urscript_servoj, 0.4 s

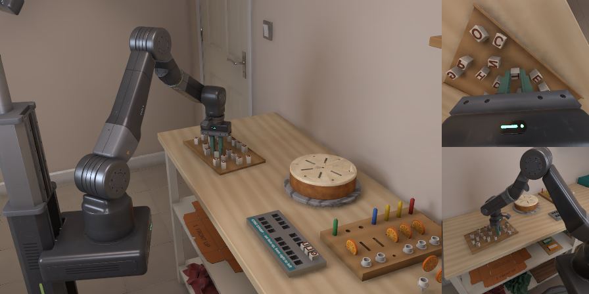R joints -58 49 76 0 55 -9, 413 437 37, 0 0 -100, -92 40 0, 19. Torso joints 466. Base. Camera 340 -1179 802, 5 91 -42, 100 -7 -4
servoj([-1.0054, 0.8482, 1.3307, 0.0017, 0.9620, -0.1585])
rq_move(210)
set_torso([0.466])
set_base([0.000, 0.000, 0.0000])

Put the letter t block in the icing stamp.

servoj([-1.0036, 0.8154, 1.3197, 0.0018, 1.0067, -0.1602])
rq_move(227)
set_base([0.000, 0.000, 0.0001])
